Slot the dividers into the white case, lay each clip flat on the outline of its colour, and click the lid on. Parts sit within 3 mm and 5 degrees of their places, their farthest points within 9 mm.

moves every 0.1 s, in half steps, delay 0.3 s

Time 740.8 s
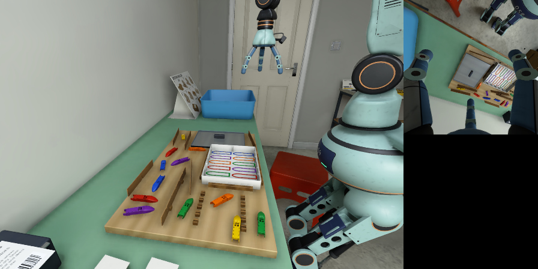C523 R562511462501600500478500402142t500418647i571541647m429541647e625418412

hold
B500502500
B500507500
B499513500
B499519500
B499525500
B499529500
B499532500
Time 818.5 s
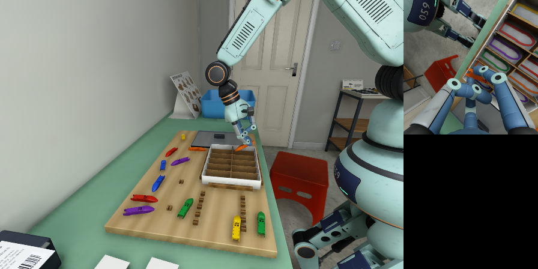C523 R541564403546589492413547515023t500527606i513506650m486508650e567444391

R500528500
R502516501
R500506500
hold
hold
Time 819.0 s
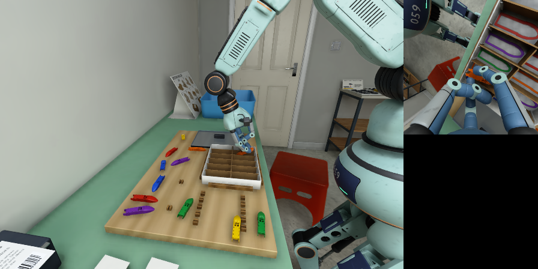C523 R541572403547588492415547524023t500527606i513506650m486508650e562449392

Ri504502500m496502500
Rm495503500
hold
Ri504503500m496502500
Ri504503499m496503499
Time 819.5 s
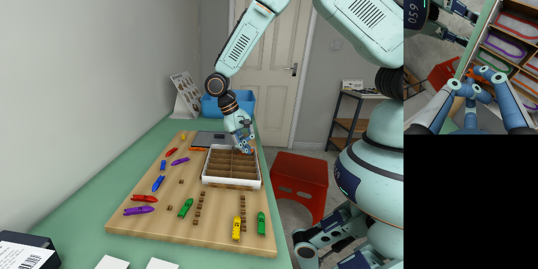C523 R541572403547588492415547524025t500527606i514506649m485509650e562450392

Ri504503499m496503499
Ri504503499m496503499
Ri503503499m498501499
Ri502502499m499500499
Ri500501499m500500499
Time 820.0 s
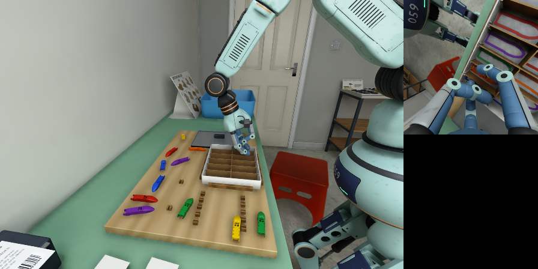C523 R541572403547588492415547524035t500527606i520510648m478513649e562449392

Ri500500499m501499499
Rm501499498
R500496500
R498480499
R489462501499498502500
R460460501497486509500
R425468502492472518500
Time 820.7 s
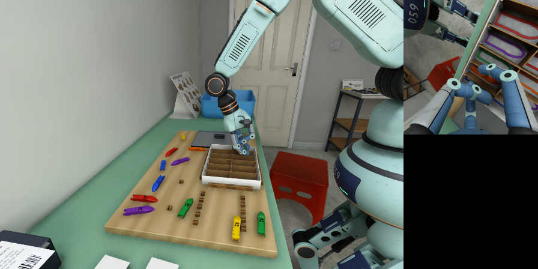C523 R541572403547588492415547524035t500527606i521512647m479512647e563449392

R404480503489464526500
R399492505488458528500
R399498504490456528500
R398502503492454531500
R399508504494454530500
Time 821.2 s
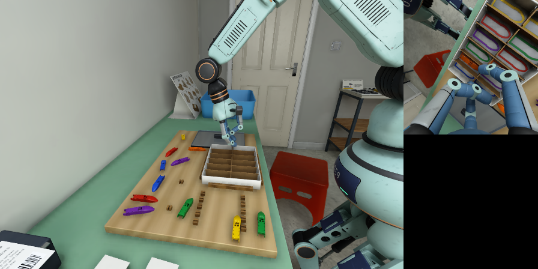C523 R524564404535594495406535502035t500527606i521512647m479512647e563448390

R401518506498454529500
R408534504501456528500
R423546503502462524500
R446548503500474517500
R470540500
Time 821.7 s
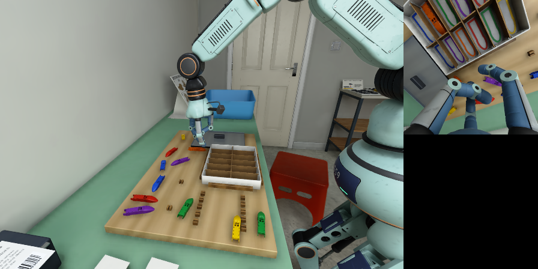C523 R495566405511599499409510460035t500527606i521512647m479512647e557455389

R489524501501498504500
R497510501
hold
R500500500
R500502500
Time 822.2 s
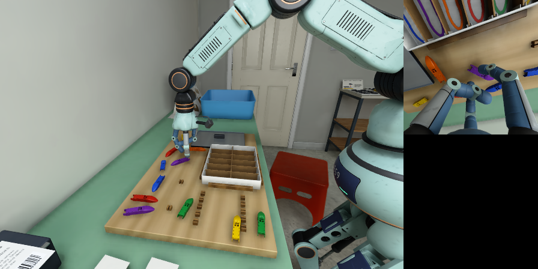C523 R485576405501600501416501446035t500527606i521512647m479512647e552462390

R500512500
R503522499498502499500
R501524498
R500520500
hold
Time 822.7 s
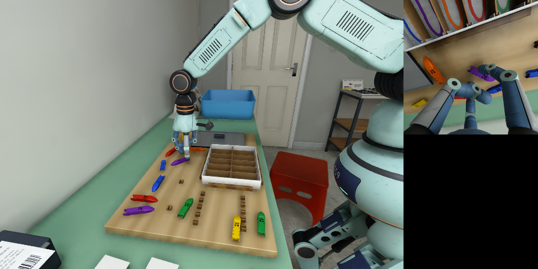C523 R485578405501600500416501446035t500527606i521512647m479512647e552463390

hold
R500500500
hold
Ri496498501m504498501
hold
Ri496498501m504498501
Ri496498501m504498501
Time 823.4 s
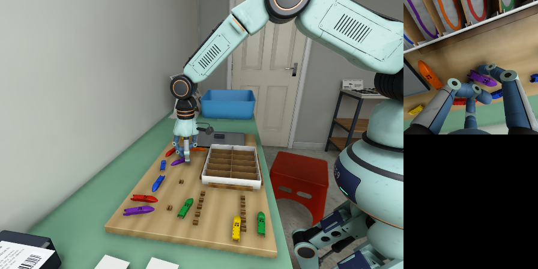C523 R485581405501600500415500447035t500527606i521512647m479512647e551465390

Ri496498501m504498501
Ri496498500m504498500
Ri495497499m505497500
Ri494497499m506497499
Ri494497499
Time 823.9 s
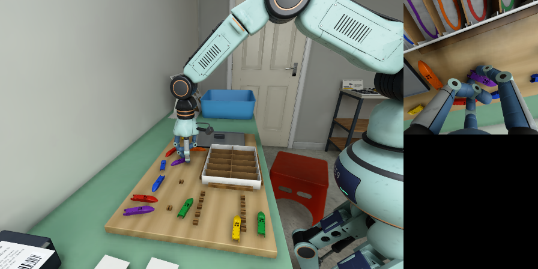C523 R485581405501600500415500447027t500527606i516509649m484509648e551465390

Rm506498499
Rm507498499
hold
Rm507499498
R500498500
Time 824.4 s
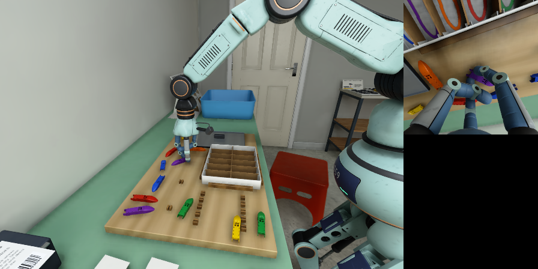C523 R485581405501600500415500447023t500527606i514507649m486507649e551465390

R500482500
R502460501501504498500
R508438501499518489500
R519424500499532478500
R544430502500542470500
R566448506501548466500
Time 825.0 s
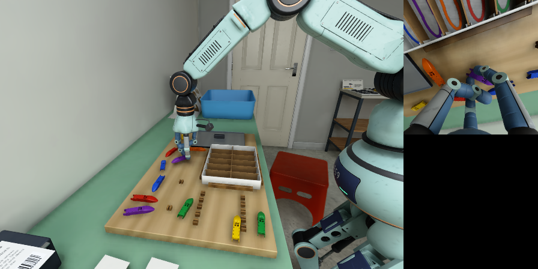C523 R485577405501600500415501448023t500527606i515506650m487506650e552462390

R580472506505550466500
R587490505509550463500
R589504505510546463500
R585514506511542468500
R566518504508526477500
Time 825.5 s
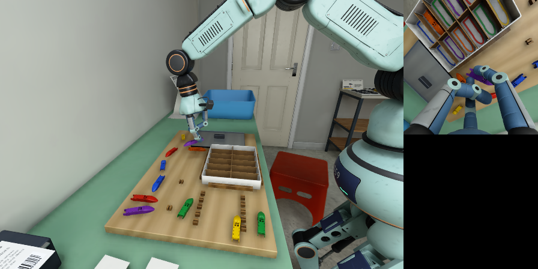C523 R502561406528596496405528489023t500527606i515506650m487506650e556457391

R546518501504512489500
R523512500501504496500
hold
hold
hold
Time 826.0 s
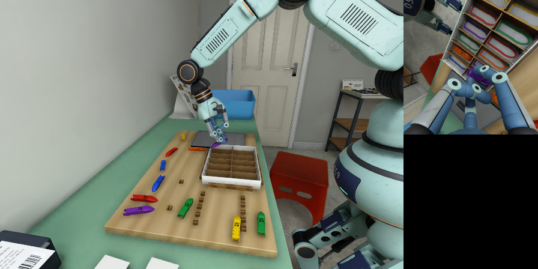C523 R520564407546589493413546516023t500527606i515506650m487506650e557456393

R502512501
R504526501499500502500
R502532501
R502532501501500503500
R500526500
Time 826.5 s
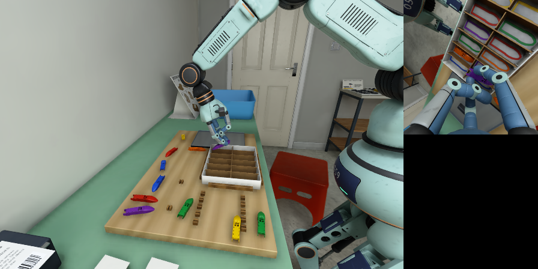C523 R520567407545589493413546516023t500527606i515506650m487506650e556457393

R500516500
R500508500
R500504500
hold
hold
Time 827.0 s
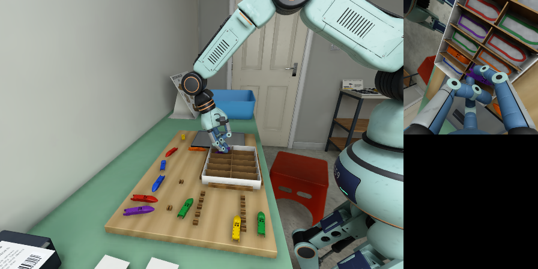C523 R521573407544589493412545516023t500527606i515506650m487506650e555459393

Ri505503500m496502500
Ri504502500
Ri504502500
Ri504503500m496503500
Ri504503499m496503499
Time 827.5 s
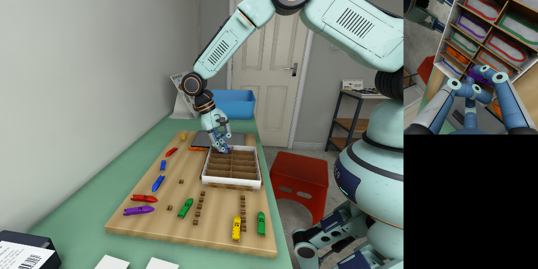C523 R521573407544589493412545516026t500527606i517508649m485507650e555459394

Ri503504499m496503499
Ri503503499m496503499
Ri500501499m497502499
Ri501502499m499501499
Ri500501498
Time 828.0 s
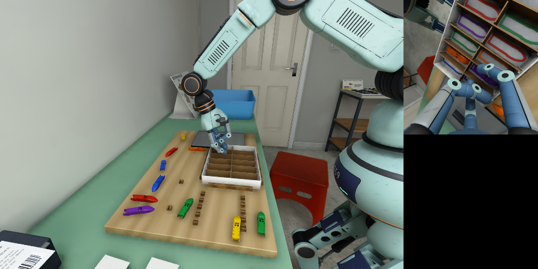C523 R521573407544589493412545516033t500527606i521511648m480510648e555459394

Ri500501499m500501499
hold
R500496500
R497478501
R488460504497496503500
R461460516490476511500
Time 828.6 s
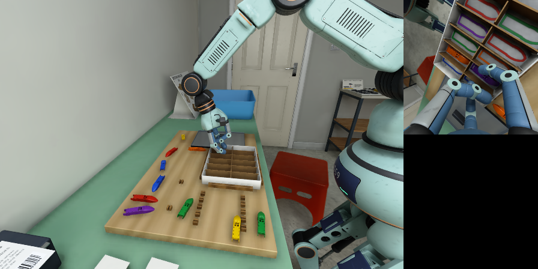C523 R521573407544589493412545516035t500527606i521512647m479512647e555459393

R433470528485456520500
R416484535483444526500
R412492535482438528500
R414498534485434526500
R414500534488432528500
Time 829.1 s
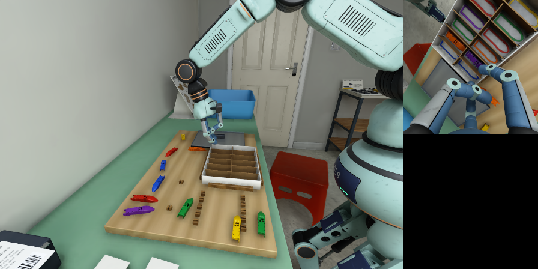C523 R510564411536593494407536491035t500527606i521513647m479512647e556458394

R414508534490432528500
R416516535495434528500
R421530534497434527500
R429540528500440523500
R447546520500458517500
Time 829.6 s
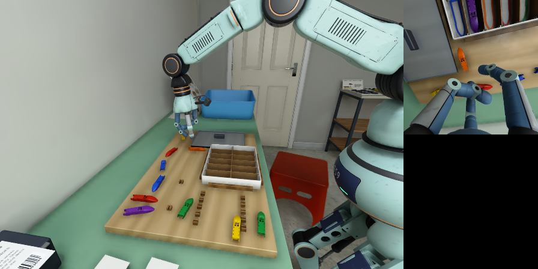C523 R483566422512599498430507429035t500527606i521513647m479512647e550469398

R469542510501482509500
R486526504501494504500
R496508501501498503500
hold
hold
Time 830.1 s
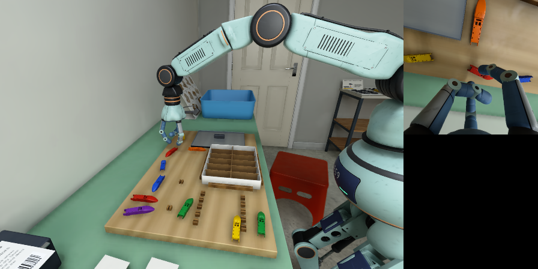C523 R471575427501600500456500410035t500527606i521513647m479512647e546480401

R500516500
R500528500501502498500
R500528500
R500520500
hold
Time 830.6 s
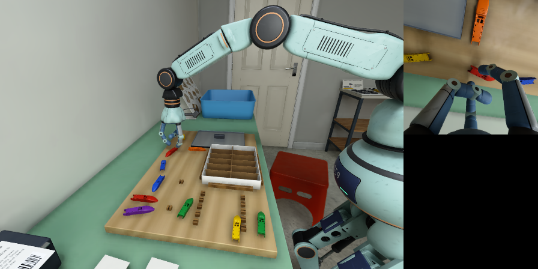C523 R471579427501600500455501411035t500527606i521513647m479512647e545482401

R500504500
hold
hold
Ri496497501m504497501
hold
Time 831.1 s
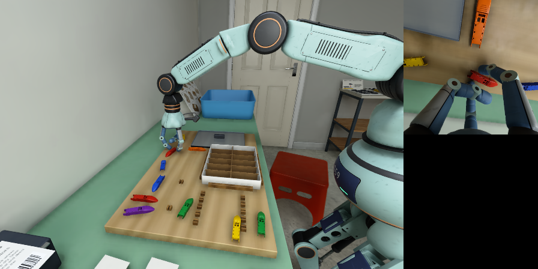C523 R471581427501600500455501411035t500527606i521513647m479512647e545484401

hold
Ri496498501m504498501
Ri496498501m504498501
Ri496498500m504498500
Ri495497499m504498500
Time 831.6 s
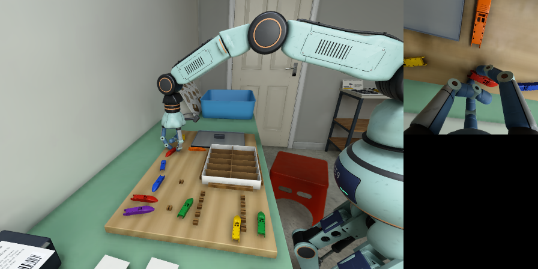C523 R471581427501600500455501411029t500527606i517510648m483510648e545484401

Ri494497499m504498500
Rm505498500
hold
Ri496499499
Rm504499499
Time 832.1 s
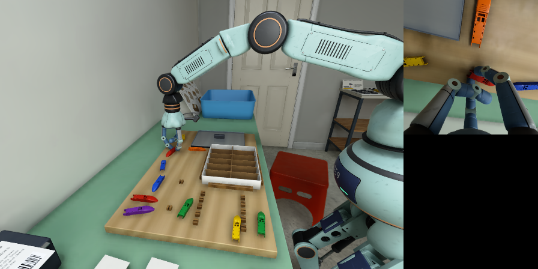C523 R471581427501600500455501411024t500527606i514507649m485508649e545484401

R500500500i495500499
R502482501
R503460499501502498500
R509434492500516494500
R518418483498534487500
R536424468500548481500
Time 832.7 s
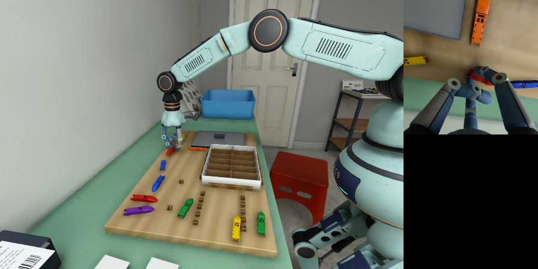C523 R471577427501600501454501411024t500527606i513507650m485508650e546481401

R556442454501556477500
R568464443504560476500
R576484437507560475500
R580496434508560475500
R579500436511560474500
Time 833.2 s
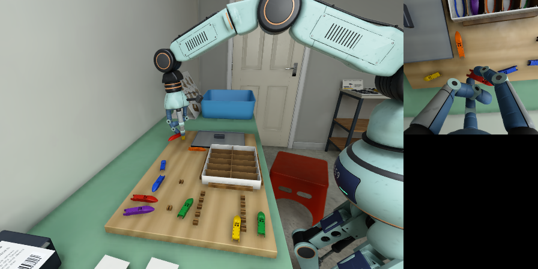C523 R481560419515599498425510435024t500527606i513507650m485508650e549471397

R579502436514560473500
R577506436515556474500
R575512437515552475500
R568516443514544477500
R552522459509528486500
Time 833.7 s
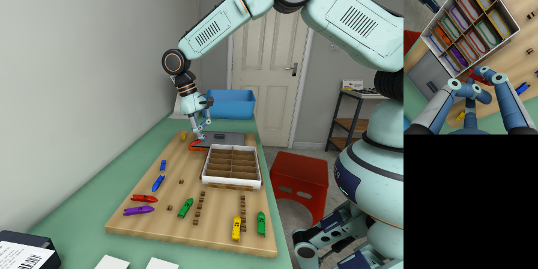C523 R505559399537593495407537492024t500527606i513507650m485508650e555458388

R535522472504512493500
R517514487
hold
hold
R500500500
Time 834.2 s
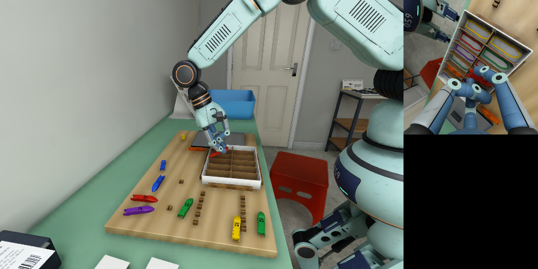C523 R518564389546589493413546516024t500527606i513507650m485508650e556455384

R501504498
R499520497500504500500
R499538496502506501500
R499540497
R500532500
R500516500
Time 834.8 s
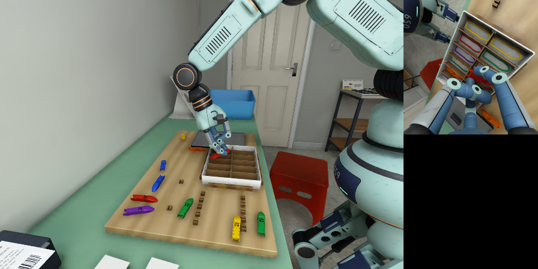C523 R517567389545589492413546517024t500527606i513507650m485508650e554457384

hold
hold
R500500500
Ri505503500m496502500
Ri504502500m495503500
Ri504502500
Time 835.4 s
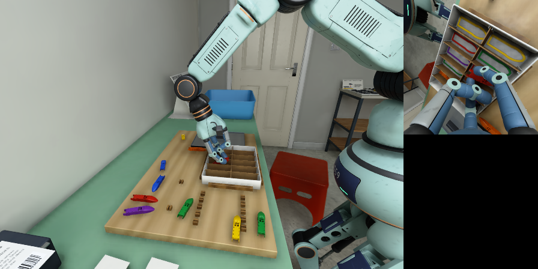C523 R517573389545589493413546518024t500527606i513507650m485508650e553459385

Ri504502499m496503499
Ri504503499m496503499
Ri504503499m496503499
Ri504503499m497502499
Ri502501499m497502499
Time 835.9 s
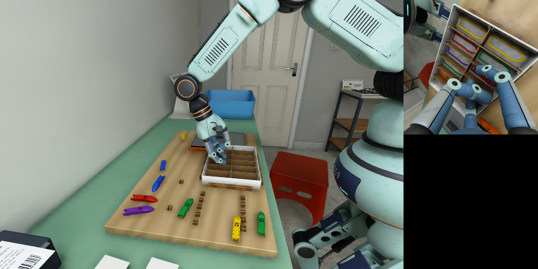C523 R517573389545589493413546518031t500527606i518510649m481511650e553459385

Ri500500499
Rm501500498
Ri500500499
Rm502499499
hold
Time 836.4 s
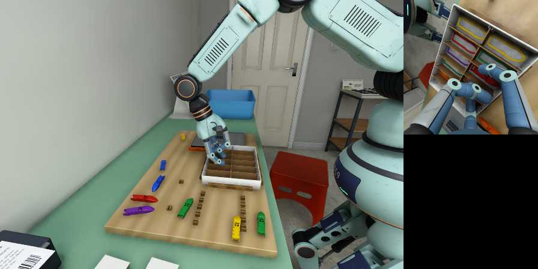C523 R517573389545589493413546518036t500527606i521512647m478513647e553459385

R500498500
R498480499500502500500
R487460500502506501500
R458460500513522506500
R427470498523542514500
R411482499526556517500
R408492498525562519500
R410498499524562521500
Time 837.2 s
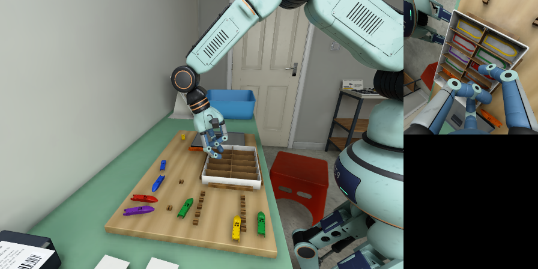C523 R513566389543590493414543527035t500527606i521512647m479512647e554457384

R408502498522564522500
R408508498518566523500
R409516500515566524500
R413532500512566525500
R425544497509560524500
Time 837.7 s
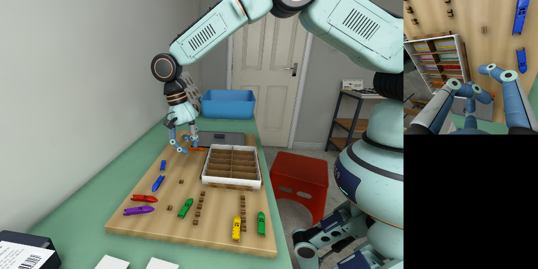C523 R485564388520598497444514581035t500527606i521512647m479512647e549466382

R448546497505538516500
R468542500503518510500
R487526502
R496510501
R500502500500500500500
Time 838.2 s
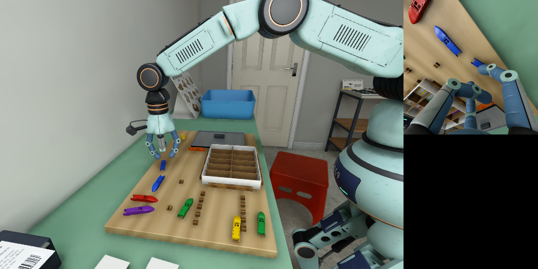C523 R466574388502600500488500599035t500527606i521512647m479512647e543477381

hold
hold
R500512500
R500522500
R500524500
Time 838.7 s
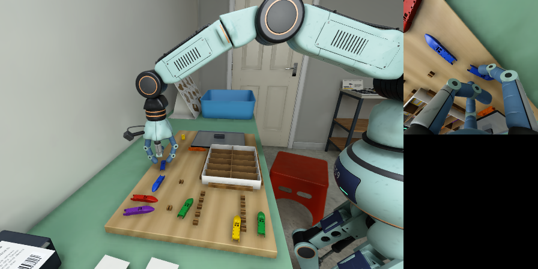C523 R464576388501600501489500599035t500527606i521512647m479512647e543478381

R500518500
R500512500
hold
hold
hold
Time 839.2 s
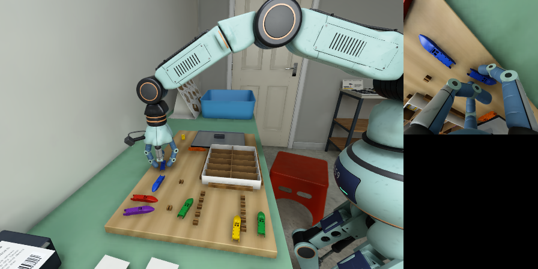C523 R464581388501600501489500599035t500527606i521512647m479512647e542481381

Ri496498501m504498501
hold
Ri496498501m504498501
Ri496498501m504497501
Ri496498501m504497501
Ri496498500m504497500
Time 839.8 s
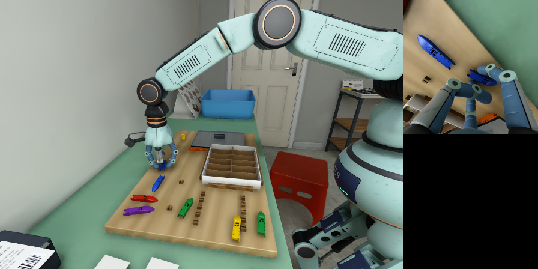C523 R464581388501600501489500599031t500527606i519511648m481511648e542481381

Ri495497500m505497500
Ri494497499m506497499
Rm506498499
Ri494497499m508498498
Ri493497498
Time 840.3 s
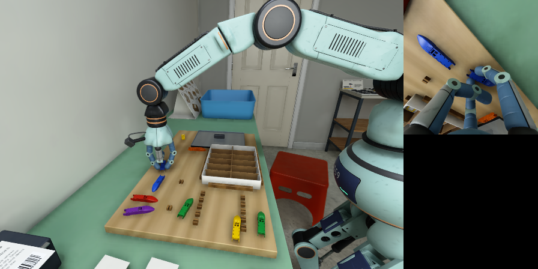C523 R464581388501600501489500599025t500527606i515509649m485508649e542481381

hold
R500498500
R500478500500498500500i493499498
R502456501498496499500
R513432506498482493500
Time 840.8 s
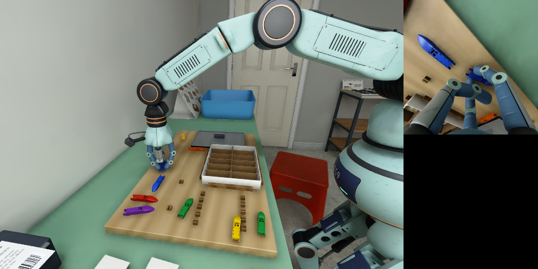C523 R464581388501600501489500599022t500527606i514506650m487506649e542481381

R525416515496464486500
R546422526494450481500
R570442537491444478500
R587466543487440476500
R592486546483440475500
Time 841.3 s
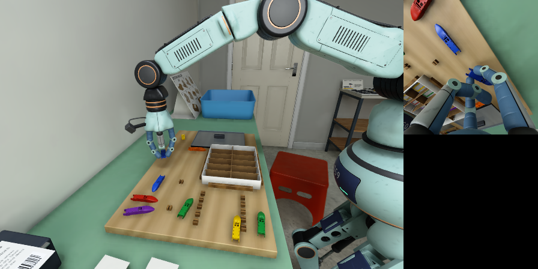C523 R467567389505600499475502597022t500527606i514506650m487506649e544474382

R593498549481442476500
R595502550478442478500
R598504548476442477500
R596506548476444479500
R590512546475448481500
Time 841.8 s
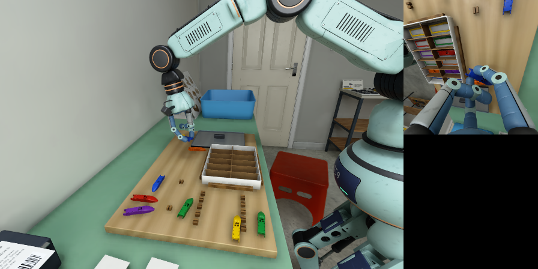C523 R493558402529596495428526564022t500527606i514506650m487506649e552462390

R582518543476456483500
R565524533485472488500
R543524521494488494500
R522514510
hold
